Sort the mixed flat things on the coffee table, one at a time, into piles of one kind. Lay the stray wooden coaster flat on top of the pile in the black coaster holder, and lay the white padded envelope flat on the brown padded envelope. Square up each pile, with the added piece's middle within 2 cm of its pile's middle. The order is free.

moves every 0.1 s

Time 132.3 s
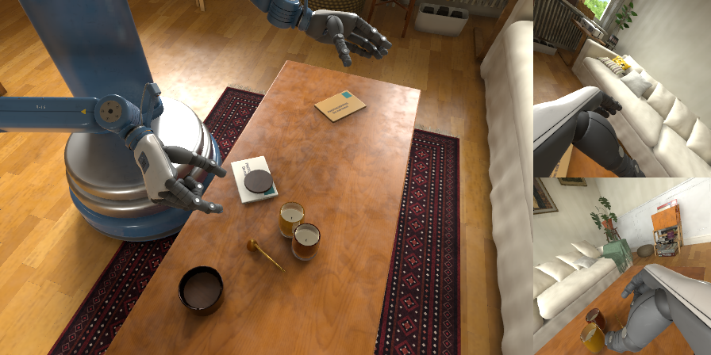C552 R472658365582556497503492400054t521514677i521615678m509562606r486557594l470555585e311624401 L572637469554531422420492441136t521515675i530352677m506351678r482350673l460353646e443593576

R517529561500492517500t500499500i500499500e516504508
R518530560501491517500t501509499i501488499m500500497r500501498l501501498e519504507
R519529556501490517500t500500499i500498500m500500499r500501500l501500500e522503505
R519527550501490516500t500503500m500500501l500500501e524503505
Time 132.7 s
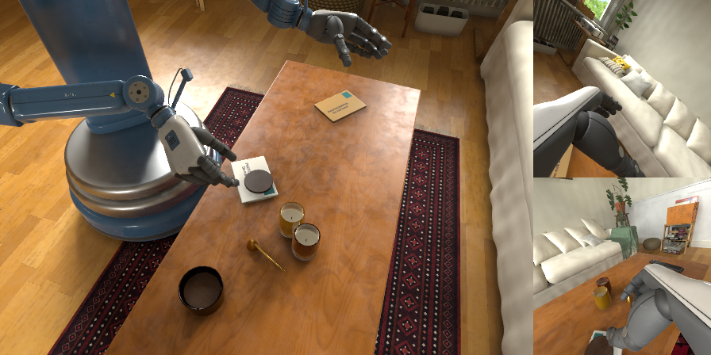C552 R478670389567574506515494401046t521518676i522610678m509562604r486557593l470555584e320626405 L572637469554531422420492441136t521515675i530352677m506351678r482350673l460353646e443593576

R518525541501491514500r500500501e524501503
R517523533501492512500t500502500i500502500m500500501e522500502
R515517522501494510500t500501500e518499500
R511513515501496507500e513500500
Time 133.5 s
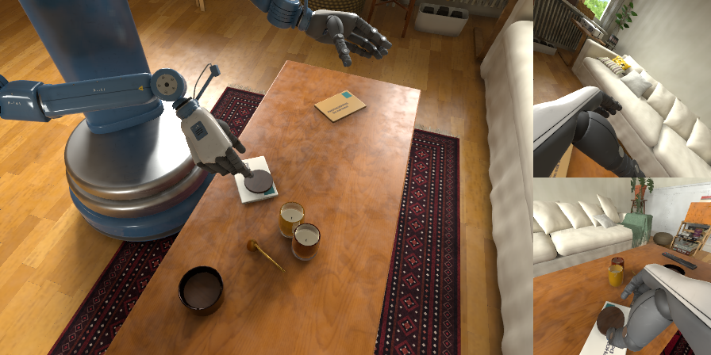C552 R484680404552584514527499404047t521519677i521613678m509562606r486557594l469555585e334626406 L572637470554531422420492441136t521515675i530352677m506351678r482350673l460353646e443593576

R501501499
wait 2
R502503499
hold
R502503499
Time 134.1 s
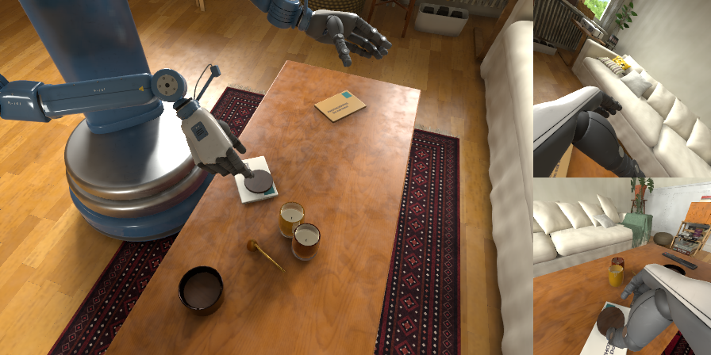C552 R484680403552584514527499404047t521519677i521613678m509562606r486557594l469555585e335626406 L572637470554531422420492441136t521515675i530352677m506351678r482350673l460353646e443593576

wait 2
R501503500
R505510500
R510518499
R515526499
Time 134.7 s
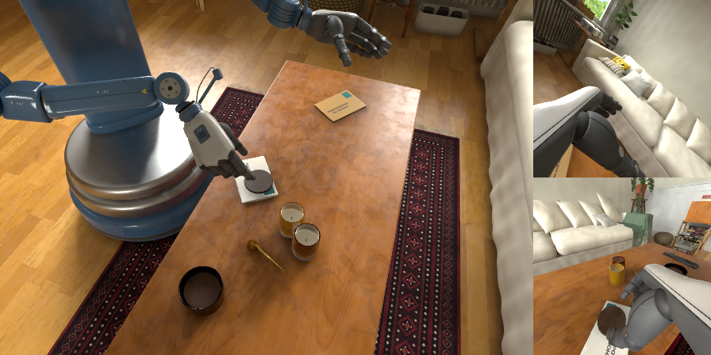C552 R486683403552584514527499404047t521519677i521613678m509562606r486557594l469555585e337626407 L572637470554531422420492441136t521515675i530352677m506351678r482350673l460353646e443593576

R516530498e512500505
R512530499e510499505
R509526499e506500504
R505520500e501501505
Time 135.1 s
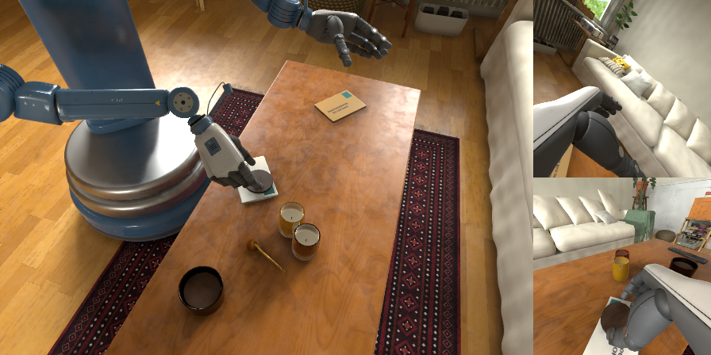C552 R491694403552584514527499404047t521519677i521613678m509562606r486557594l469555585e343626409 L572637469554531422420492441136t521515675i530352677m506351678r482350673l460353646e443593576

R503516500e499502504
R501511500e497501503
R501509500e496501502
Re495501501
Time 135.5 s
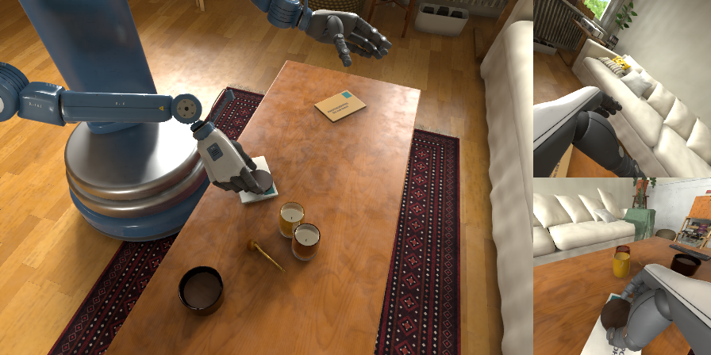C552 R492698403552584514527499404047t521519677i521613678m509562606r486557594l469555585e344626410 L572637470554531422420492441136t521515675i530352677m506351678r482350673l460353646e443593576

hold
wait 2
Rt500504500i500496500
R501503499t500507500i500493500
Rt500511500i500490500
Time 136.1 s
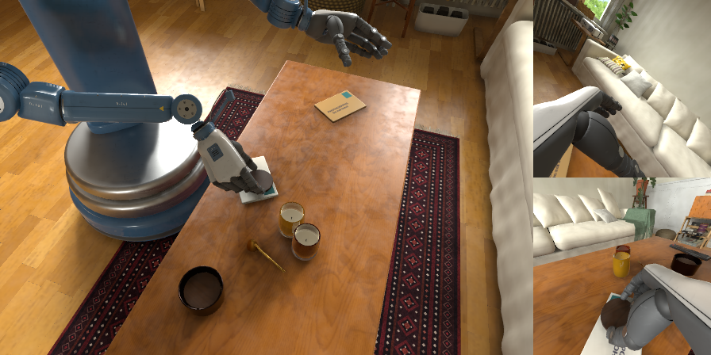C552 R492698403552584514527499404042t522522677i522610678m509562606r486557594l469555585e344626410 L572637470554531422420492441136t521515675i530352677m506351678r482350673l460353646e443593576

Rt500512500i500489500
Rt499511500i500495500
Rt499507498i501490498m500500498r500500498l501500498
R500505500t500517496i502480496m500499495r500500496l501501496
Rt501527494i503471493r500500496
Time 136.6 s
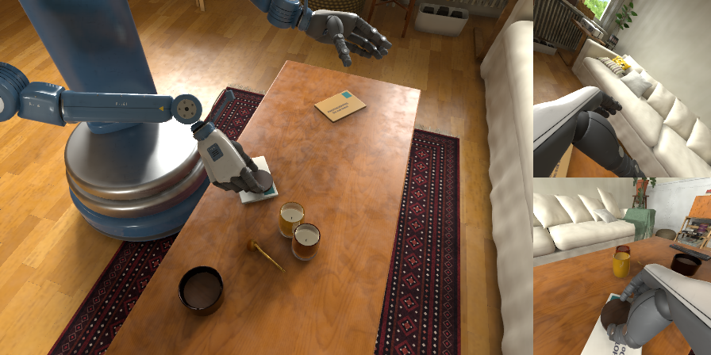C552 R492698403553584514527499404037t523525677i522607678m509561603r486557592l470556583e344626410 L572637469554531422420492441136t521515675i530352677m506351678r482350673l460353646e443593576

Rm500500495r500500496l501501496
R500504500m501500495r500500496l501501497
R500502500t500527494m501500496r500501496l501501497
R501500500m500500496r500501496l500501497
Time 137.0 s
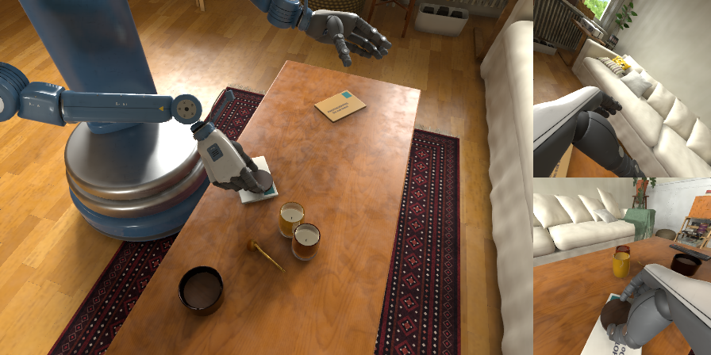C552 R492698403552584514527499404037t523525677i522607678m509561597r486557587l470557578e344626410 L572637469554531422420492441136t521515675i530352677m506351678r482350673l460353646e443593576

R501497500m500500496r500501496l500501497
R501494500m500500496r500501496l500501497
R500491500m500501496r500501496l500501497
R501488500
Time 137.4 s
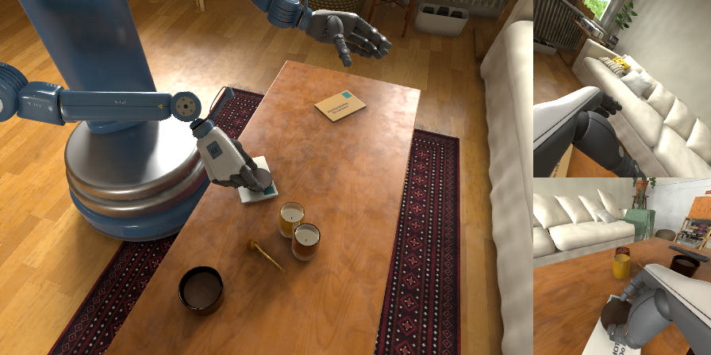C552 R491696403552584514527499404037t522525677i522607678m509561592r486558582l469559574e343626410 L572637469554531422420492441136t521515675i530352677m506351678r482350673l460353646e443593576

R502487500m500502498r499502498l500501498e493500496
R502490500e494500496
R501494500e494500497
Re494500499
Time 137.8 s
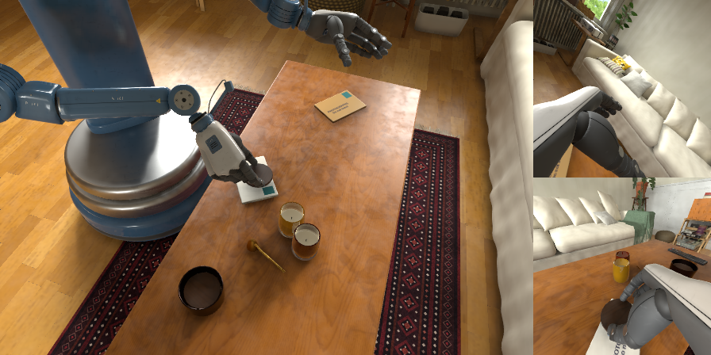C552 R492691403552584514527499404038t522525677i522607678m509563590r486560580l469560572e343626409 L572637469554531422420492441136t521515675i530352677m506351678r482350673l460353646e443593576

hold
hold
hold
R498499492
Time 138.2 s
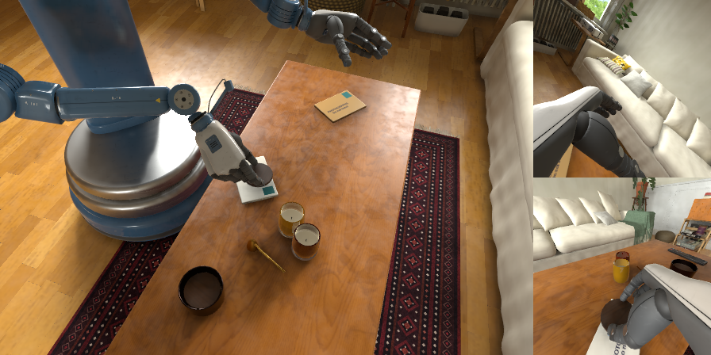C552 R492690403552584514527499404038t522525677i522607678m509563590r485560580l469560572e343626409 L572637469554531422420492441136t521515675i530352677m506351678r482350673l460353646e443593576

R493495482500501500500
R488492470500502500500
R485491463501503500500e478497479
R481489453500503500500e475495473
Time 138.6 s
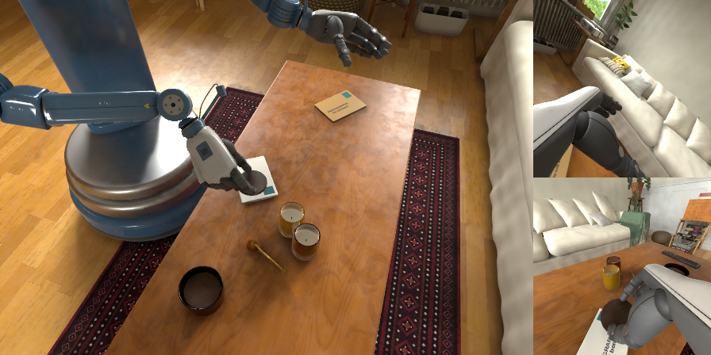C552 R486686391553584512524499403038t522525677i522607678m509563590r485560580l469560572e338625404 L572637470554531422420492441136t521515675i530352677m506351678r482350673l460353646e443593576

R477489444500504500500e472493471
R475489440500505500500e470492472
R475489439500505500500e472491473
R475492440500505501500e473491474
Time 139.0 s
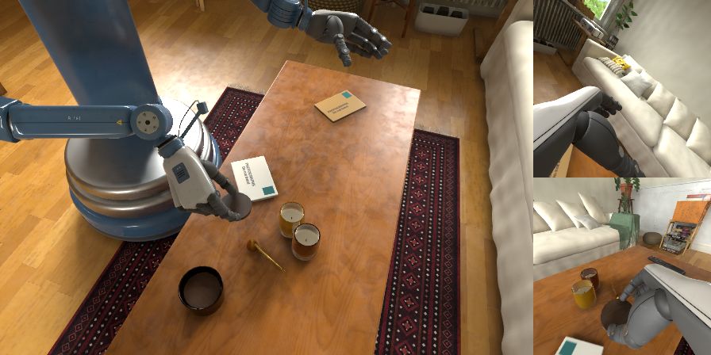C552 R476681367554584509518499402038t522525677i522607678m509563590r485560580l469560572e329622392 L572637469554531422420492441136t521515675i530352677m506351678r482350673l460353646e443593576

R475493439500506500500e474490475
R475494438500506500500e475489477
R474496439500506500500e475488478
R474497439500506501500e477488479
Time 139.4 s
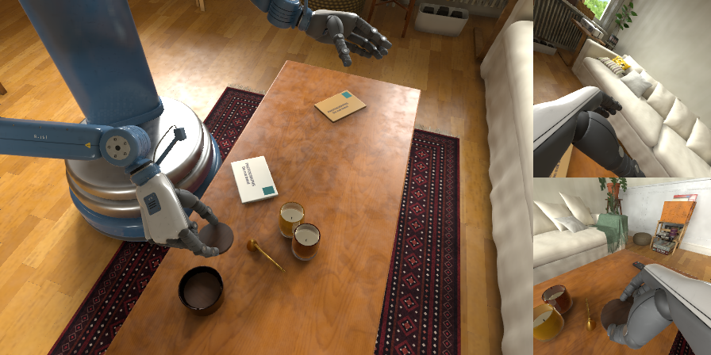C552 R466678342554584505510499401038t522525677i522607678m509563590r485560580l469560572e321617382 L572637469554531422420492441136t521515675i530352677m506351678r482350673l460353646e443593576

R474500440500506501500e478488480
R477500443499505500500e481488482
R479503450499504500500e483489484
R483503459499503500500
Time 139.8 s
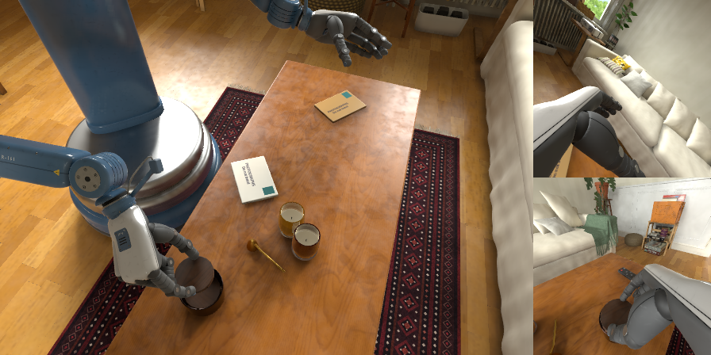C552 R456678320554584501504499400038t522525677i522607678m509563590r485560580l469560572e316613374 L572637469554531422420492441136t521515675i530352677m506351678r482350673l460353646e443593576

R486504465500503501500
R490504475
R494503483
R497503492499501500500
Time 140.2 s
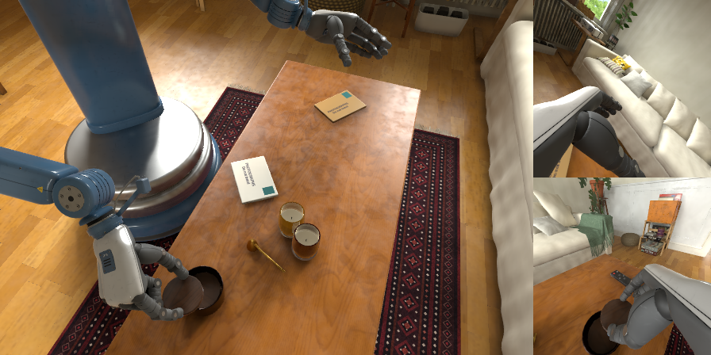C552 R452679311554584500502499400038t522525677i522607678m509563590r485560580l469560572e314610371 L572637469554531422420492441136t521515675i530352677m506351678r482350673l460353646e443593576

hold
hold
hold
hold
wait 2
